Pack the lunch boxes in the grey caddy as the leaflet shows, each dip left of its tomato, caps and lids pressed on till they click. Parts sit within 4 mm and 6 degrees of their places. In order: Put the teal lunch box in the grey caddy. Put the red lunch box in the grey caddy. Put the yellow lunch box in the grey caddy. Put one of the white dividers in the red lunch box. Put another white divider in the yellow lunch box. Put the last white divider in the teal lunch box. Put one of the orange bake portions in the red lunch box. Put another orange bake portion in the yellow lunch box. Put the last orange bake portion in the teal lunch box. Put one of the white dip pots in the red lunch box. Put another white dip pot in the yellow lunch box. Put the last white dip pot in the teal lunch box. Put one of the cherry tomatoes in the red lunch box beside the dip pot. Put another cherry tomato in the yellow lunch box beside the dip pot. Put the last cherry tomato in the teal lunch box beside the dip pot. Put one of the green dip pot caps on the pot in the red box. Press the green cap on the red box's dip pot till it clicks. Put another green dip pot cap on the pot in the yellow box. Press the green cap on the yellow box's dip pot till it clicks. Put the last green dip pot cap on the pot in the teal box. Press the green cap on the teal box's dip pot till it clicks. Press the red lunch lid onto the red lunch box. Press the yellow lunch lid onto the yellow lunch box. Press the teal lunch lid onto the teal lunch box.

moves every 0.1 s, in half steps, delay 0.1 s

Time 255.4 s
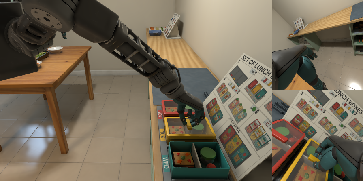C526 R543603395501600499600499495011t515534624i524560625m507560625r490543556e456500358 L361563590500600500428500431096t515512623i521394624m504394625r487393622e255515550

hold
hold
hold
hold
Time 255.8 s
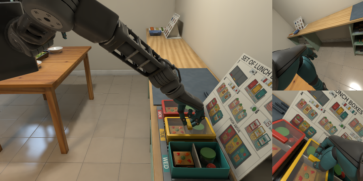C526 R543603395501600499600499495011t515534624i524560625m507560625r490543556e456500359 L361564590500600500428500431096t515512623i521394624m504394625r487393622e255515550

R502498501t501509497i499497499m500496498
Rt499500500i500499500m500499500
Rt500498500i500502500m500502500
R501496498t500496500i500504500m500504500
R500484500t500496500i500505500m500505500
R501472506i500502500
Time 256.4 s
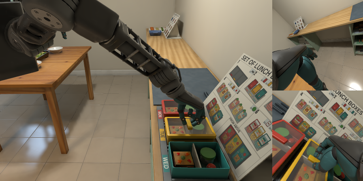C526 R543602395501600499600499495018t514531624i524564625m507563625r490543556e456500359 L361564590500600500428500431096t515512623i521394624m504394625r487393622e255515550

R499468527t500498500i500501500r500499504
R498470553r500497506
R498480578t501499500r500498508
R499492597
